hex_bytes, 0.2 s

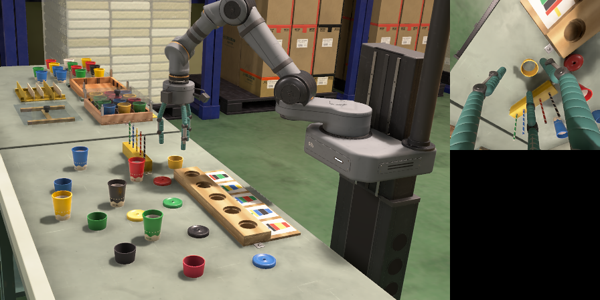R -120 622 1776, 1 100 0, 45 0 -90, 88. Base. Camera 706, 2 34 94, 100 -6 0

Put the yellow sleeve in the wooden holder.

7B68579008077EC800822800800800
